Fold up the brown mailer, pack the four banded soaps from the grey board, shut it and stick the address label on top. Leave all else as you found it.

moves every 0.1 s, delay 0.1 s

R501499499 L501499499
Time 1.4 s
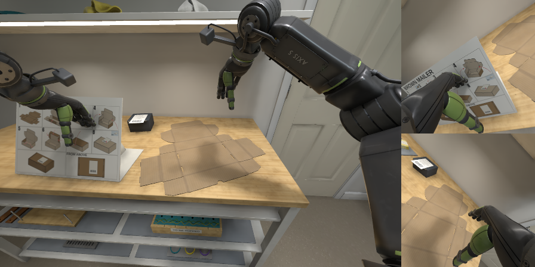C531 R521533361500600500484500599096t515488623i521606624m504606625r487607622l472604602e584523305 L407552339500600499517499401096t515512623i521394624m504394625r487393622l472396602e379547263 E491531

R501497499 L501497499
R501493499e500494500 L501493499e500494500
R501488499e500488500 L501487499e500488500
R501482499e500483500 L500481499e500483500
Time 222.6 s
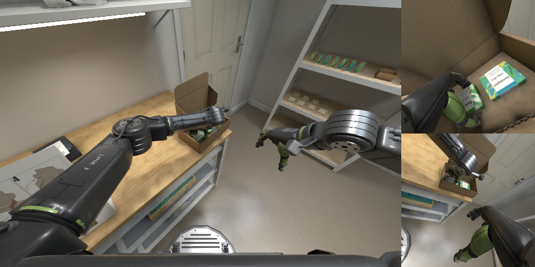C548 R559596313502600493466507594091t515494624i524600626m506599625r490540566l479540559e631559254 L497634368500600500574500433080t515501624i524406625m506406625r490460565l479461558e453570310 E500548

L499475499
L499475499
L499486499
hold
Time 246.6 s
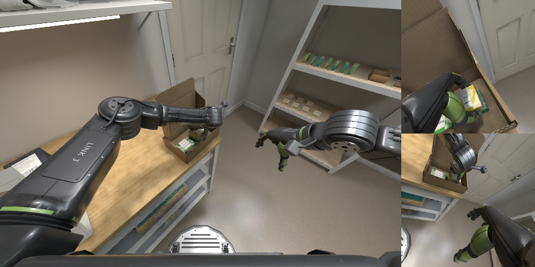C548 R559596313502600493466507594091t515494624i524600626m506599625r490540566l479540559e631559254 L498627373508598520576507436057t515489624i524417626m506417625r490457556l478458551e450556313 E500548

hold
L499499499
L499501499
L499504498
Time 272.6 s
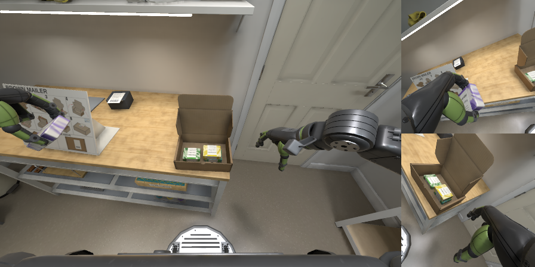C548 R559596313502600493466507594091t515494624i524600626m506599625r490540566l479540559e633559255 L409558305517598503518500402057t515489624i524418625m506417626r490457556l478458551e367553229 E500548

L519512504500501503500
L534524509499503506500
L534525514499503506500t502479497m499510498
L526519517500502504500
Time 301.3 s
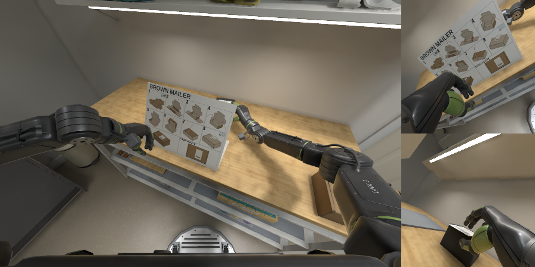C548 R538620398447548570488414549031t515524625i523570625m506570625r490540566l479539560e599582293 L452596317498600494467493406011t515466625i523440625m506440625r490460566l478461559e374552267 E500548

R495499509
R496499508
R497499505
hold
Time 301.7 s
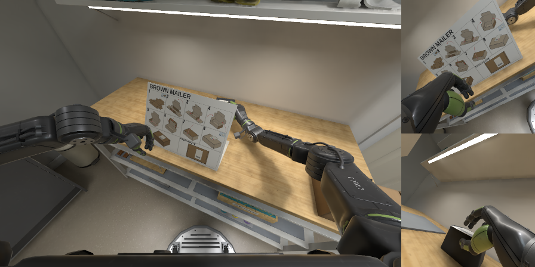C548 R535620403447546571489413548031t515524625i523570625m506570625r490540566l479539560e592584297 L452596317498600494467493406011t515466625i523440625m506440625r490460566l478461559e374552267 E500548

hold
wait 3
R501499498
hold
hold
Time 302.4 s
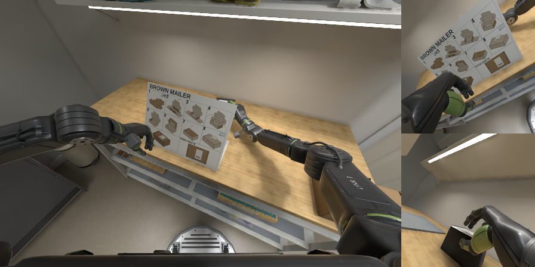C548 R535620403447546571489413548031t515524625i523570625m506570625r490540566l479539560e591584297 L452596317498600494467493406011t515466625i523440625m506440625r490460566l478461559e374552267 E500548

hold
Rt500506500i500495500m500496500
R500498498
Rt500506500i500495500m500496500
Rt500505500i500495500m500496500
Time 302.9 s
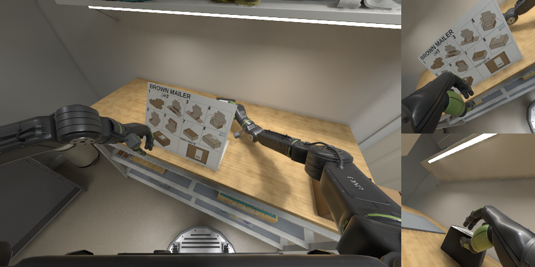C549 R535620403447546571489413548022t515529625i523566625m506566625r490540566l479539560e591584297 L452596317498600494467493406011t515466625i523440625m506440625r490460566l478461559e374552267 E500548

Rt500505500i500495500m500496500
Rt500505500i500495500m500496500
Rt500505500i500495500m500496500
Rt500505500i500495500m500496500
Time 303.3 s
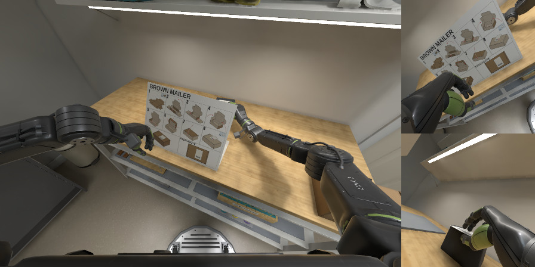C548 R535620403447546571489413548011t515534625i524560625m506561625r490540566l479539560e591584297 L452596317498600494467493406011t515466625i523440625m506440625r490460566l478461559e374552267 E500548

Rt500505500i500495500m500495500
Rt500505500i500495500m500495500
Rt499505500i500495500m500495500
Rt500503499i500499500m500499500
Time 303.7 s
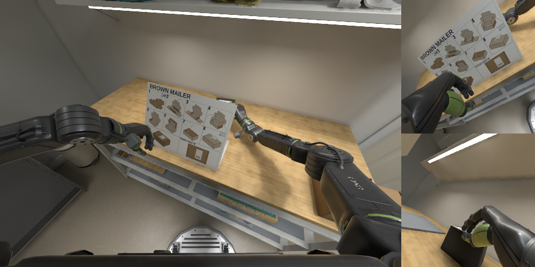C548 R535620403447546571489413548001t515539625i524554626m506556625r490540566l479539560e591584297 L452596317498600494467493406011t515466625i523440625m506440625r490460566l478461559e374552267 E500548

Rt501508497i499497498m500498498r500500499l500500499
Rt502513495i498495497m499495497r500500497l500500497
Rt502514495i498493497m499493497
Rr500500497l501500497
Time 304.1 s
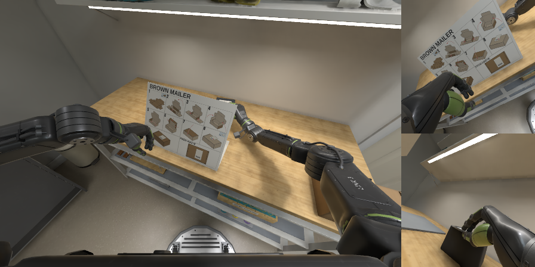C548 R535620403447546571489413548000t515543624i523554625m506556625r490540564l479540558e591584297 L452596317498600494467493406011t515466625i523440625m506440625r490460566l478461559e374552267 E500548

Ri499492497m500493497r500500497l501500498
Rr500500497l501500498
Rr500500497l500500498
R500498498
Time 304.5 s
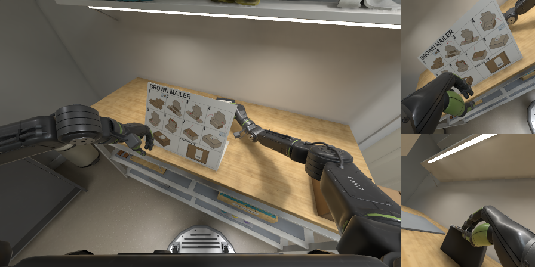C548 R535620403447546572489413548000t516543624i524554625m507556625r490540561l479540555e591584297 L452596317498600494467493406011t515466625i523440625m506440625r490460566l478461559e374552267 E500548

R500494495r500501497l500500498
R500488492e512493497
R503481488499499500500r500501498l500501498e519488494
R509476487498499499500e523486492
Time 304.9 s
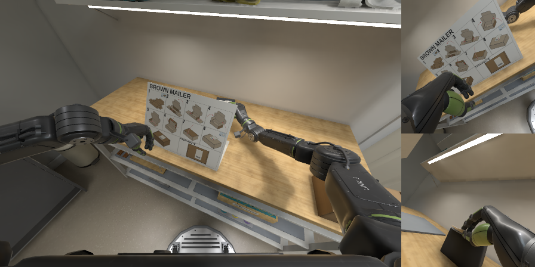C549 R535616400447546571489413548000t516543624i524553625m507555625r491541558l479540553e594583296 L452596316498600494467493406011t515466625i523440625m506440625r490460566l478461559e374551266 E500548

R514472487496497498500r499501499e527479489
R518468487494496497500e529472489
R523463486491496495500r499501499l500501499
R524460484488496494500
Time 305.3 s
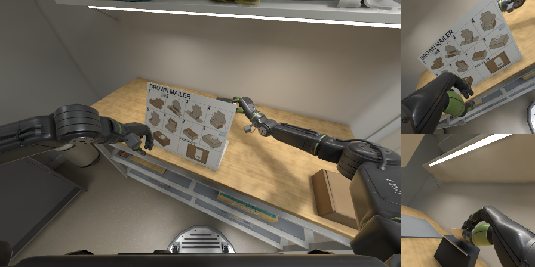C548 R541605395447553566483417554000t516543624i524553625m507555625r490542557l478541552e606574291 L452596317498600494467493406011t515466625i523440625m506440625r490460566l478461559e374551267 E500548

R523461484487496494500
R521465485487496495500
R521467484488498495500
R520469480488501495500
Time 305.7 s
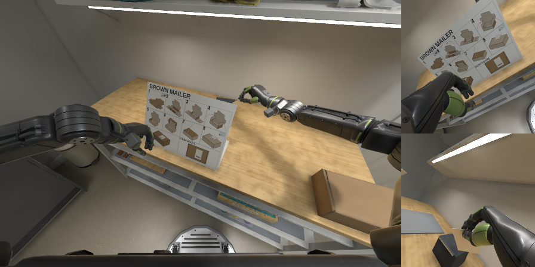C548 R551590389449569551473431567000t516543624i524553625m507555625r490542556l478542551e616555285 L452596317498600494467493406011t515466625i523440625m506440625r490460566l478461559e374551267 E500548

R519472475489504495500
R520476466490508496500
R519480457491513496500
R519483451492515496500
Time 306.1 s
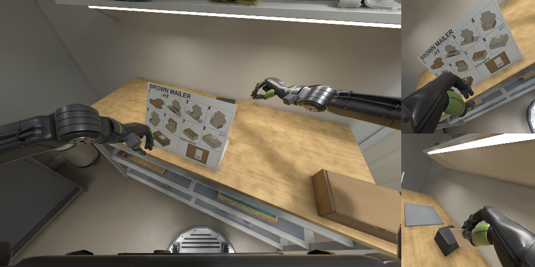C549 R561580377458580544475444579000t516543624i524553625m507555625r490542556l478542551e623537275 L452596317498600494467493406011t515466625i523440625m506440625r490460566l478461559e374551267 E500548

R519484453493516495500
R511489470495510497500
R502495489
hold
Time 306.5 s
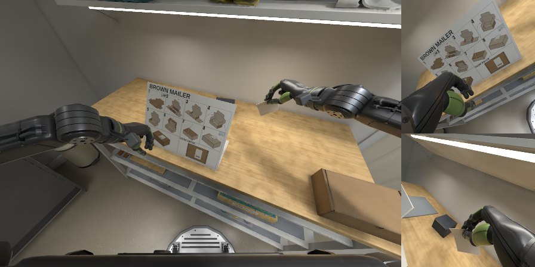C548 R568574362470585544489451587000t516543624i524553625m507555625r490542556l478542551e631543258 L452596317498600494467494406011t515466625i523440625m506440625r490460566l478461559e374552268 E500548

hold
hold
R500499498
R500499497
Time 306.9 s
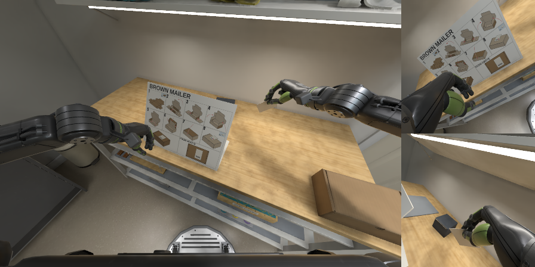C548 R568575361470585543488452587000t516543624i524553625m507555625r490542556l478542551e631542258 L452596317498600494467493406011t515466625i523440625m506440625r490460566l478461559e374552267 E500548

hold
R499499499
hold
hold
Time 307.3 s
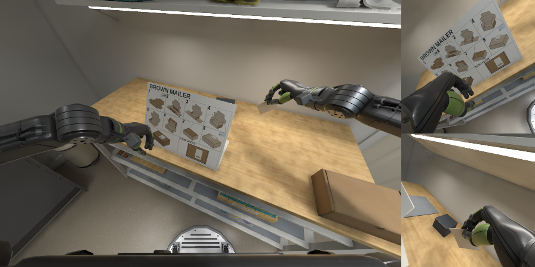C548 R568575361470585543488452587000t516543624i524553625m507555625r490542556l478542551e631543258 L452596317498600494467493406011t515466625i523440625m506440625r490460566l478461559e374552267 E500548

hold
B500499499
B498494497
B495485494
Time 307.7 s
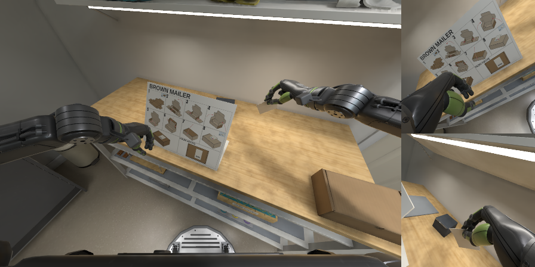C548 R568575361470585543488452587000t516543624i524553625m507555625r490542556l478542551e631543258 L452596317498600494467493406011t515466625i523440625m506440625r490460566l478461559e374552267 E500548

B492477491
B489469488
B487462485
B484456482
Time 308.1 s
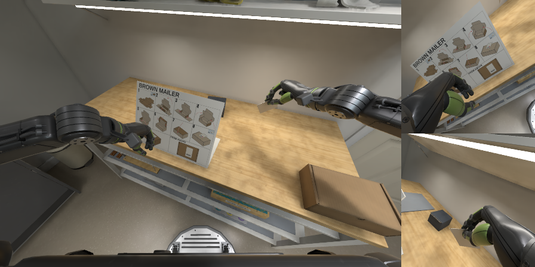C549 R568575361471585543488452587000t516543624i524553625m507555625r490542556l478542551e630543258 L453596316498600494467493406011t515466625i523440625m506440625r490460566l478461559e373551267 E500548

B482451480
B481447478
B480443477
B478440475
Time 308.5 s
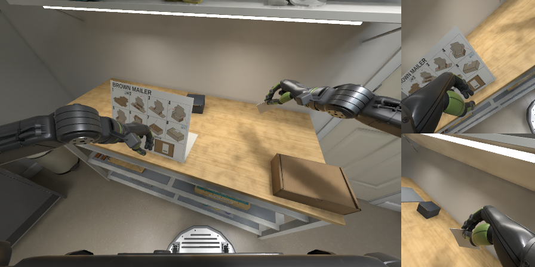C548 R568575361470585543488452587000t516543624i524553625m507555625r490542556l478542551e628543259 L452596317498600494467494406011t515466625i523440625m506440625r490460566l478461559e371551267 E500548

B477437474
B477436474
B477437475
B478439475
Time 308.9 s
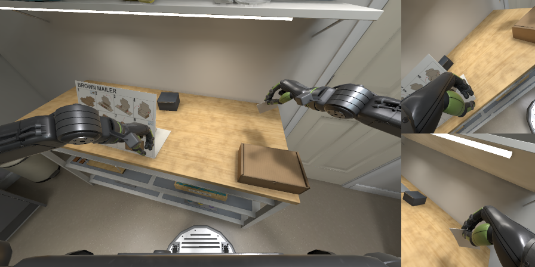C548 R568575361470585543488452587000t516543624i524553625m507555625r490542556l478542551e627543260 L452596317498600494467493406011t515466625i523440625m506440625r490460566l478461559e370552267 E500548

B479441476
Rt503511496i497492497m499494496r500501499 B480444477
B481449479
B483454481
